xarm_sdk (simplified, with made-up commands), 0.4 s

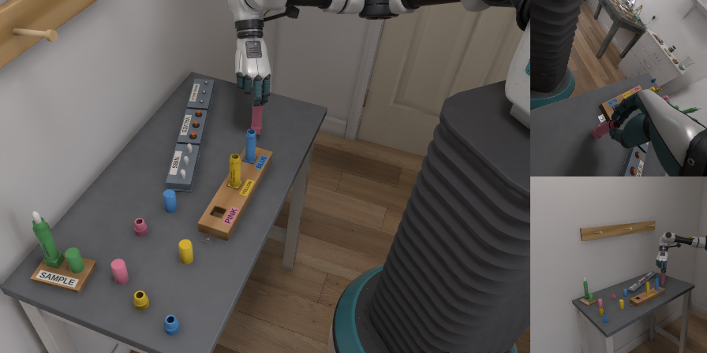R 402 -438 133, 0 0 -100, 25 97 0, 12, tips 15 32 124, 24 59 125, 6 59 125, -10 42 58, -22 41 53. Base. Camera 817 430 833, -32 -63 -71, -91 41 5
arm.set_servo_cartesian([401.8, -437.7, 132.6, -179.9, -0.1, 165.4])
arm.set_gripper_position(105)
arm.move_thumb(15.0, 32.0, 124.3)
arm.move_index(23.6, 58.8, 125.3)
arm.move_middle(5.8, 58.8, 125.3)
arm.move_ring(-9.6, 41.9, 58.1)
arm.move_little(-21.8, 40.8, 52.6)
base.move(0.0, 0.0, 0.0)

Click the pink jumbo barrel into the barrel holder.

arm.set_servo_cartesian([441.7, -428.3, 147.9, -180.0, -0.1, 163.7])
arm.set_gripper_position(0)
arm.move_thumb(16.1, 38.3, 123.1)
arm.move_index(23.2, 55.9, 124.5)
arm.move_middle(6.1, 55.8, 124.2)
arm.move_ring(-9.7, 42.0, 58.0)
arm.move_little(-21.6, 40.8, 52.5)
base.move(0.0, 0.1, 0.0)
